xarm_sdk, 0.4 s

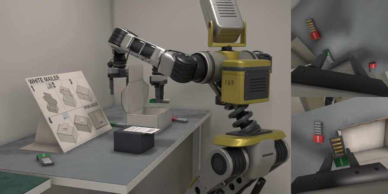R 394 86 880, 0 -1 -100, -60 80 0, 41. L 547 218 912, 0 0 -100, -15 -99 0, 72. Base. Camera -1103 1137 1143, 83 -54 -14, -54 -84 -1
right.set_servo_cartesian([394.4, 86.2, 880.0, -179.8, -0.4, -143.1])
right.set_gripper_position(316)
left.set_servo_cartesian([546.8, 218.2, 911.8, 179.8, -0.2, -8.7])
left.set_gripper_position(556)
base.move(0.0, 0.0, 0.0)

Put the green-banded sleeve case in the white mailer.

right.set_servo_cartesian([371.2, 143.5, 876.4, -179.9, -0.2, -143.0])
right.set_gripper_position(7)
left.set_servo_cartesian([491.4, 280.6, 859.4, 180.1, -0.2, 23.1])
base.move(-0.1, 0.0, 0.0)
